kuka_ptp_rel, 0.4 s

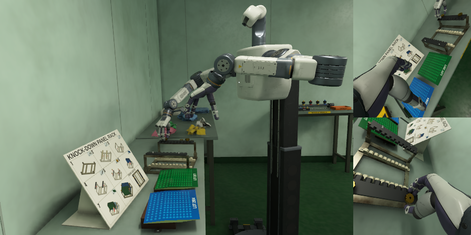R joints 63 67 -95 96 91 -27 -23, 515 -309 952, -1 -1 -100, 71 70 -1, 33, tips 15 23 124, 24 71 126, 6 71 126, -10 40 66, -22 40 59. L joints 55 77 -51 116 96 -61 -17, 476 294 1174, 0 0 -100, -64 77 0, 96, tips 15 12 123, 21 -106 124, 4 -106 125, -13 -107 122, -28 -104 102. Torso joints 871. Base. Camera 816 1234 1336, -24 -96 -16, -97 25 -5

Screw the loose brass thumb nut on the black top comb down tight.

R: PTP_REL {A1 -2.95, A2 -7.65, A3 9.10, A4 -15.21, A5 22.08, A6 -26.19, A7 -50.25}
R: GRIP(33.2)
R: SET_little({little_x 0.9, little_y -1.0, little_z 0.6})
L: PTP_REL {A1 -0.03, A2 -0.03, A3 -0.01, A4 -0.14, A5 0.05, A6 0.00, A7 -0.13}
